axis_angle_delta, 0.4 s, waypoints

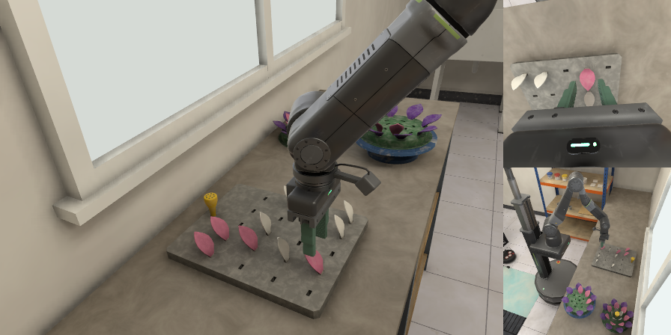R 494 79 93, 0 0 -100, 3 100 0, 41. Base. Camera 302 566 547, 46 -73 -50, -87 -49 -8

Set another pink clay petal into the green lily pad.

position: 0.0 0.0 -4.2
base: 0.0 0.0 0.0
